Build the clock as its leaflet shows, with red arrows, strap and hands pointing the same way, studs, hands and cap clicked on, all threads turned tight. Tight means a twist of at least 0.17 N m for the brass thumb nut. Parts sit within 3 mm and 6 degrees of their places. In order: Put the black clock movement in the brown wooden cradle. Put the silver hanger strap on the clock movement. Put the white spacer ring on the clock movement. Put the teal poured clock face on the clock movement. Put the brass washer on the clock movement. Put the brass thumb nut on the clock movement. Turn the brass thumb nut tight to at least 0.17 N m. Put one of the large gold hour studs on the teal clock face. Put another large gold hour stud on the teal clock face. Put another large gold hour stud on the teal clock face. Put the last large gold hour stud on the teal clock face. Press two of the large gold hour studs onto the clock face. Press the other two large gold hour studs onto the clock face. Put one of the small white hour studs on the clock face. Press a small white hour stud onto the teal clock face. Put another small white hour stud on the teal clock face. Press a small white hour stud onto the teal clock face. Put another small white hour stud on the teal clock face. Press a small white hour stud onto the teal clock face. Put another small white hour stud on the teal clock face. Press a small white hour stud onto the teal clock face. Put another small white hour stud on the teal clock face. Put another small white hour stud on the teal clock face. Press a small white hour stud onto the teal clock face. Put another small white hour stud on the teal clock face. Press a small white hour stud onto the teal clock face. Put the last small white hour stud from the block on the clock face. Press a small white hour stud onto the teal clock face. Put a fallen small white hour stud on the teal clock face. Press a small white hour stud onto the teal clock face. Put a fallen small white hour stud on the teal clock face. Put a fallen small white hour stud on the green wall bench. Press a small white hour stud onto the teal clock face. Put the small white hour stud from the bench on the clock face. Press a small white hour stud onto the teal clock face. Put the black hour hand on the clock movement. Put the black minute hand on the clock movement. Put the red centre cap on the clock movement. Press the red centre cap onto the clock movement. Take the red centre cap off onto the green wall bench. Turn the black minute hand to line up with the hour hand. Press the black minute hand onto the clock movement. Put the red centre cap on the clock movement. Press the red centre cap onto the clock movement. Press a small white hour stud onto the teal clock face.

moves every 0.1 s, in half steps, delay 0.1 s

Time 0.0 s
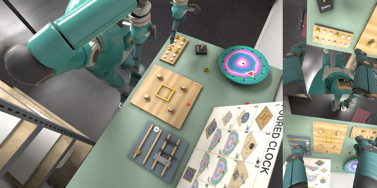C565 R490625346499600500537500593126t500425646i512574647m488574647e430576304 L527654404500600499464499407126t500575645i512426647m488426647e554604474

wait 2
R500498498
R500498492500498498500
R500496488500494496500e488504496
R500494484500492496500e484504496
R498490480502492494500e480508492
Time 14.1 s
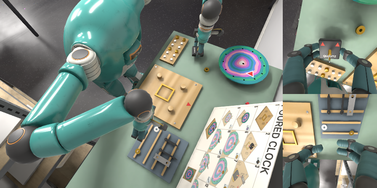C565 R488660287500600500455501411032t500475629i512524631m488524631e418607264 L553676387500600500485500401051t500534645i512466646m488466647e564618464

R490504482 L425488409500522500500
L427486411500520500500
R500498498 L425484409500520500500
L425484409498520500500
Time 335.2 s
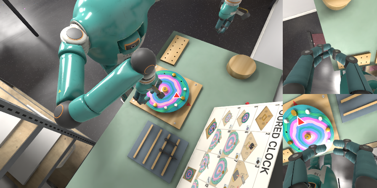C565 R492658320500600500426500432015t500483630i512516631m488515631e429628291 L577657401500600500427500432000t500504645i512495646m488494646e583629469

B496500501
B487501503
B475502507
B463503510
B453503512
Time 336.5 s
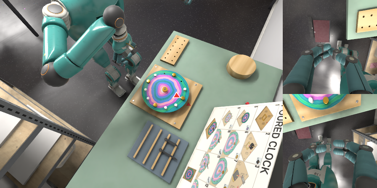C565 R466658367500600500434500425015t500483630i512516631m488515631e406628332 L543656457500600500434500425000t500504645i512495646m488494646e542629525

B463503510
B474502507
B485501504
hold
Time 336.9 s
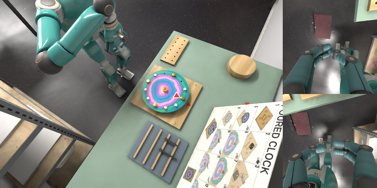C565 R457658382500600500436500423015t500483630i512516631m488515631e398628344 L531656474500600500436500423000t500504645i512495646m488494646e528629541

hold
hold
hold
hold
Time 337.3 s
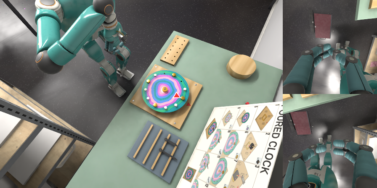C565 R457658382500600500436500423015t500483630i512516631m488515631e398628345 L530657474500600500436500423000t500504645i512495646m488494646e527629542

hold
Rt500495505i500505505m500506505
Rt500479515i500522515m500522515
Rt500459517i500543517m500543517
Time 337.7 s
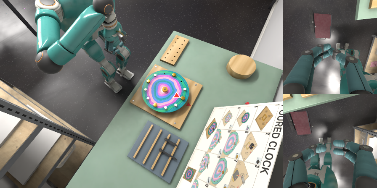C565 R457658382500600500436500423017t500482631i512516632m488516632e398628345 L530657474500600500436500423000t500504645i512495646m488494646e527629542

Rt500451511i500550510m500550510
Rt500465503
Rt500479497i500520497m500519497
Ri500507498m500507498
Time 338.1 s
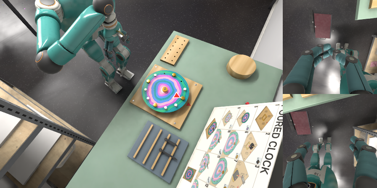C565 R457658382500600500436500423116t500433648i512567649m488567648e398628345 L530657474500600500436500423000t500504645i512495646m488494646e527629542

hold
Rt500503500i500497500m500497500 L500500498i500502500
R504502502506500494500t500514500i500489500m500488500e486494496 L500502488500492500500t500510502i500491502m500491502e502494492
R510504504512500488500i500489500m500488500e472488492 L498504478500484500500t500533504i500471504m500471503e504490484
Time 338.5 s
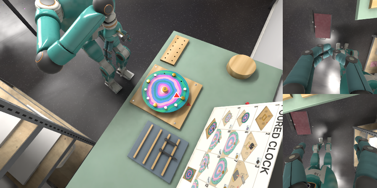C565 R457658382500600500436500423126t500427646i512573647m488573647e398628345 L530657474500600500436500423000t500504645i512495646m488494646e527629542

R512504504516500486500t500510499i500490499m500489499e464488493 L496504470500480500500t500549501i500455501m500456501e508484478
R512504504518500486500t500506500i500490500m500489500e466498493 L495504466500478500500t500542499i500463500m500463500e508488472
R514504504518500484500t500505500i500489500m500488500 L497504460500476500500t500526497i500472497m500473497e509488466
R514506504518502482500t500505500i500488500m500488500 L495508454500472500500e509488464
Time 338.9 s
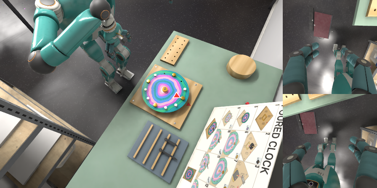C565 R459659383510599511437514424100t500441646i512558647m488557647e391626344 L529657468500600500448500415072t500546648i512458649m488457649e528626537

R514506504520502482500t500505500i500489500m500488500 L495506452500468498500e509488460
R514506504520500482500t500507500i500489500m500488500 L495506452498468498500i500497499e507488458
R514508504520500484500t500508500i500488500m500488500 L495508452500470500500e505484462
R516504506520500482500t500509500i500488500m500488500 L495504452498470500500e503478462
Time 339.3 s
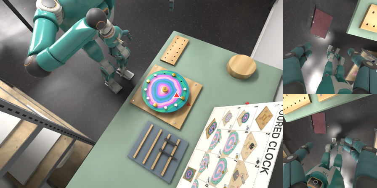C565 R463661384522594525439533428079t500447646i512545647m488543647e385631342 L529659458500600500468500405096t500557646i512444647m488444647e530624529

R514510506520500484500t500509500i500488500m500488500 L495508452500470500500e505494456
R514508504520502484500t500509500i500488500m500489500 L495508452500468500500e505498454
R514504504518502482500t500509500i500495500m500495500 L495504452498468500500e501488458
R514506506518500482500t500512500i500494500m500496500 L495506454498470500500e499486458
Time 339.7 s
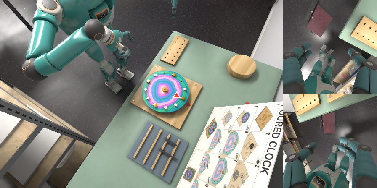C565 R466662386534586538444551434055t500458646i512531647m488529647e379636342 L528660447500600500491500400097t500557646i512443647m488443647e531621519

R514506506520500482500t500512500 L495506452500470498500e499494454
R514512504520500484500t500503499i500496499m500496499 L495510452500470500500
R516506504520500484500t500514496i500487497m500488497 L495506450498470500500
R516508506520500484500t500503499i500498499m500498499 L495506452500468498500
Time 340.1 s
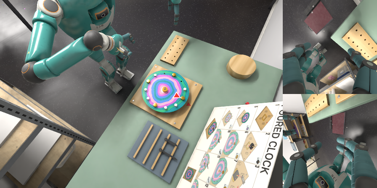C565 R470663387545575549452566443038t500470646i512525647m488525647e374642343 L526662437500600500514500401097t500557646i512443647m488443647e531620509

R514508506520502484500t500515497i500491498m500492498 L495506452500468498500
R514508506520502482500t500498502i500506502m500506502 L495506452498470500500
R514508504518500482500 L495506452498470500500
R516508506518500484500i500507501 L497506454500470500500
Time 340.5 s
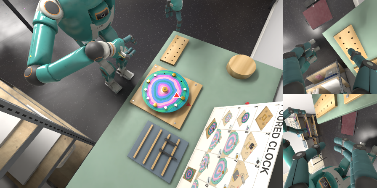C565 R473665389554560559461580454021t500480644i512519645m488518645e370650344 L525663426500600500537500407097t500557646i512443647m488443647e530621499

R516508506520500484500i500503500 L497508454500470500500
R514508506520500484500 L497510454500470498500
R514510506520500484500 L499510456498470498500
R516508506520500482500 L501512462498472500500
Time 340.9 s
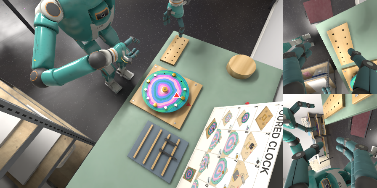C565 R477666390560544567471590466033t500475646i512525647m488524647e369659347 L525665416500600500557500418097t500557646i512443647m488443647e528622489

R516510506520502482500 L505514466500474500500
R516510506520502484500 L505516466500474498500
R514510506520500484500 L506516468500476498500
R516508506518500484500 L508516472498476500500
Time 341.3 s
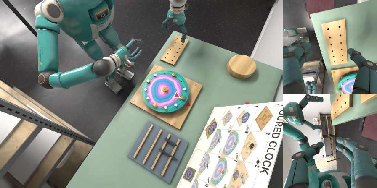C565 R480667392565525572483597481033t500474646i512525647m488525647e370671351 L525668408500600500573500432097t500557646i512443647m488443647e525623481

R514508506518500484500 L508516476498478500500
R514508506516500486500 L506514480500482500500
R512508506514500488500 L504512482500486500500
R510506504512500490500 L504508484500488500500
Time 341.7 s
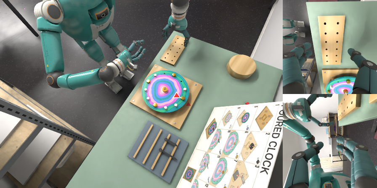C565 R484669393567508574495600494033t500474646i512525647m488525647e372682358 L527671403500600500583500444097t500557646i512443647m488443647e523624476

R506504502508500494500 L504506490
hold
hold
hold
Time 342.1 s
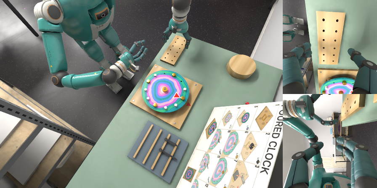C565 R485669394567500574500600500033t500474646i512525647m488525647e374686361 L527673400500600500586501449097t500557646i512443647m488443647e521625474

hold
hold
L502500498
hold
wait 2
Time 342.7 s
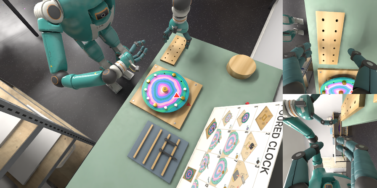C565 R485669394567500574500600500033t500474646i512525647m488525647e373686361 L528673400500600500586501449097t500557646i512443647m488443647e521625474

L498516500
L498536500
L498548500
L498548500
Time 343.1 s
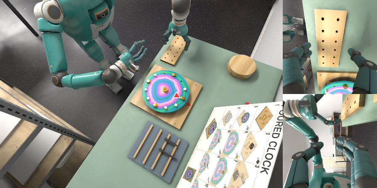C565 R485669394567500574500600500033t500474646i512525647m488525647e373686361 L527678400500600500586501449097t500557646i512443647m488443647e521627474

L498538500
L498524500
L498512500
hold
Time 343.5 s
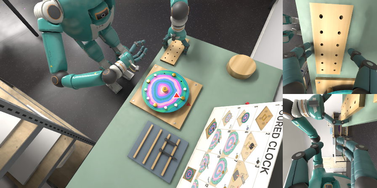C565 R485669394567500574500600500033t500474646i512525647m488525647e373686361 L527685400500600500586500449097t500557646i512443647m488443647e522631474

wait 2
Lt500494500i500505500m500505500
hold
Li500505500m500505500
Li500505500m500505500
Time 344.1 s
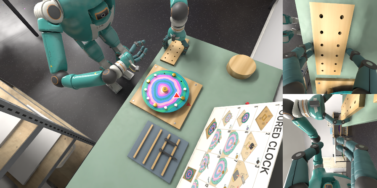C565 R485669394567500574500600500033t500474646i512525647m488525647e373686361 L527685400500600500586500449088t500552646i512447647m488447647e522631474

Li500505500m500505500
Lt500499500i500505500m500505500
Lt500498500i500505500m500505500
Lt500497500i500505500m500505500
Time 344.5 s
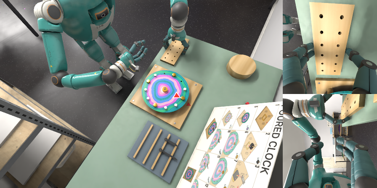C565 R485669394567500574500600500033t500474646i512525647m488525647e373686361 L527685400500600500586500449082t500551646i512452647m488452646e522631474

Lt500496500i500505500m500505500
Lt500499500i500501500m500505500
Lt500488500i500509500m500509500
Lt500475497i500519498m500518498
Lt500464493i500527496m500526496
hold
Lt500464492i500529495m500529495
L500500500
hold
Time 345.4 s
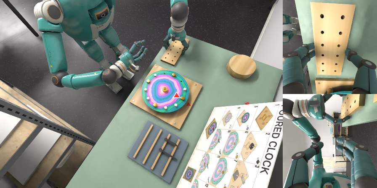C565 R485669394567500574500600500033t500474646i512525647m488525647e373686361 L527685400500600500586501449074t500547645i512456647m488456646e522631474

hold
L500490500
L500476500
L500458500
L498448502
L490448514500502500500
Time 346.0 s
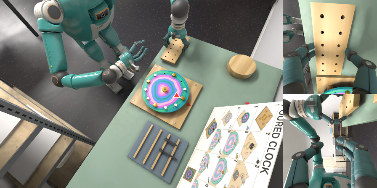C565 R485669394567500574500600500033t500474646i512525647m488525647e373686361 L527680400500600500586500449074t500547645i512456647m488456647e522629474

L482456526500506500500
L475468538500510500500
L467478546500512500500
L463484553500512500500
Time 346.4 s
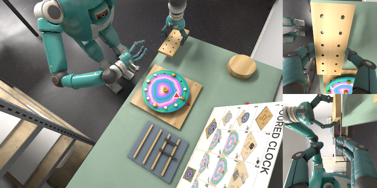C565 R485669394567500574500600500033t500474646i512525647m488525647e373686361 L524671405500600500584500445074t500547645i512456647m488456647e524624479

L463484553500512502500
L465484551502512502500
L467484548502512502500
L473486538500510500500
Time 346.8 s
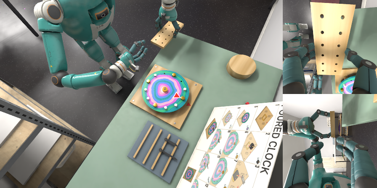C565 R485669394567500574500600500033t500474646i512525647m488525647e373686361 L516667416500600500578500438074t500547645i512456647m488456647e528623489

L480490528500508500500
L488496514
hold
hold
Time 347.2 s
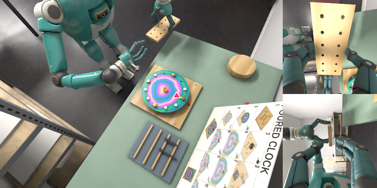C565 R485669394567500574500600500033t500474646i512525647m488525647e373686361 L511665423501600500575499433074t500547645i512456647m488456647e529622494

hold
hold
R512502514
R524502528
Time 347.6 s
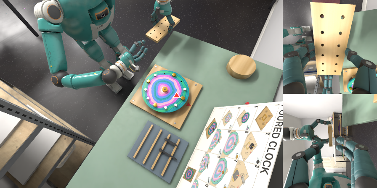C565 R485669394567500574500600500033t500474646i512525647m488525647e373686361 L511665423500600500575500433074t500547645i512456647m488456647e529622494

R533502536
R533502536
R533502536
R530502534
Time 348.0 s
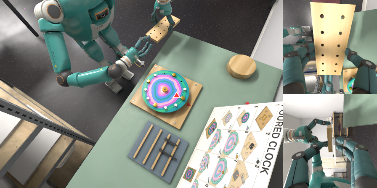C565 R492670402567500575500600500033t500474646i512525647m488525647e379687362 L511665423500600500575500433074t500547645i512456647m488456647e529622494

R524502528
R516502518
R508500510
hold
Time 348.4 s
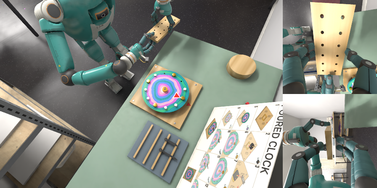C565 R497670407567500575500600500033t500474646i512525647m488525647e384687363 L511665423500600500575500433074t500547645i512456647m488456647e529622494

hold
R500500500
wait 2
Rt500505500i500495500m500494500
hold
Rt500505500i500495500m500494500
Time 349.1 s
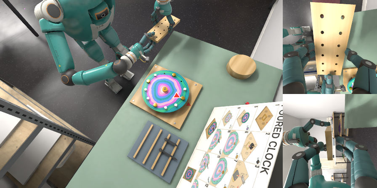C565 R497670407567500574500600500029t500477646i512523647m488522647e385687363 L511665423500600500575500433074t500547645i512456647m488456647e529622494

Rt500505500i500495500m500494500
Rt500505500i500495500m500494500
Rt500505500i500495500m500494500
Rt500505500i500495500m500494500
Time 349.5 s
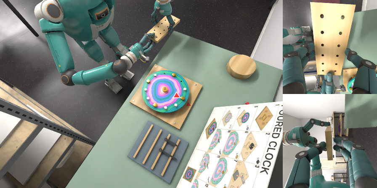C565 R497670407567500574500600500016t500483646i512517647m488515647e385687363 L511665423500600500575500433074t500547645i512456647m488456647e529622494

Rt500505500i500495500m500494500
Rt500500499i500495500m500499499
Rt500500499i500495500
Rt500516494i500490496m500487495
